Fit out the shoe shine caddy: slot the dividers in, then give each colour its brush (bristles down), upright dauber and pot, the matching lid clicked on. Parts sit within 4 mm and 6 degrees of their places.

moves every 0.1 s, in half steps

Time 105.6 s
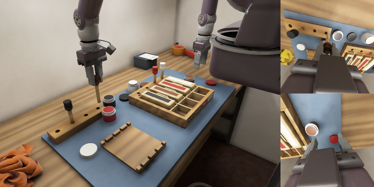C530 R577593477500600500563500577071e582466466 L458578411500600500564500577027e493471380

L564458542
L581484554
L588498560
L588500560
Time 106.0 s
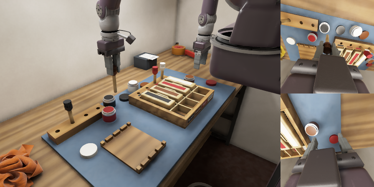C530 R577593477500600500563500577071e582466466 L473575421499600500564501577027e503465387

L590500559
L590502559
L588502560
L588502560
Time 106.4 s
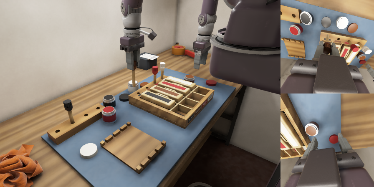C530 R577593477500600500563500577071e582466466 L495575436499600499564501577027e515465395

L583508554
L571514546
L543520529
L517524507
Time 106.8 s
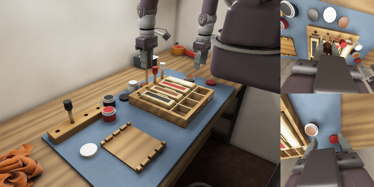C530 R577593477500600500563500577071e582466466 L507579445500600499564501577027e523469401

L503516499
L499504497
hold
hold
